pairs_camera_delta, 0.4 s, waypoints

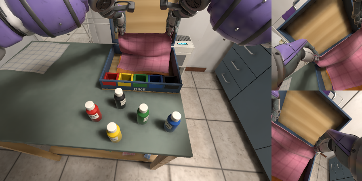R 140 -239 479, 1 44 90, 3 -90 44, 0, tips 16 49 124, 21 61 126, 4 59 125, -13 56 120. L -60 -247 495, 3 44 90, -13 89 -44, 0, tips 14 -50 124, 21 -60 126, 4 -58 125, -13 -56 121. Base. Head 5 52. Camera 394, 0 -62 -79

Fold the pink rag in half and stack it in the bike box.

R: position x=+1 y=-4 z=+32 rotation rx=+0.3 ry=+0.0 rz=+0.0 thumb thumb_x=+1 thumb_y=+15 thumb_z=-6 index index_x=-1 index_y=-12 index_z=-4 middle middle_x=+0 middle_y=-4 middle_z=-1 ring ring_x=+0 ring_y=+0 ring_z=+0 | L: position x=+2 y=-3 z=+33 rotation rx=+0.2 ry=+0.1 rz=-0.1 thumb thumb_x=+3 thumb_y=-15 thumb_z=-6 index index_x=+0 index_y=+13 index_z=-4 middle middle_x=+0 middle_y=+4 middle_z=-1 ring ring_x=+0 ring_y=+0 ring_z=+0 | head pan=+0.1 tilt=+0.0
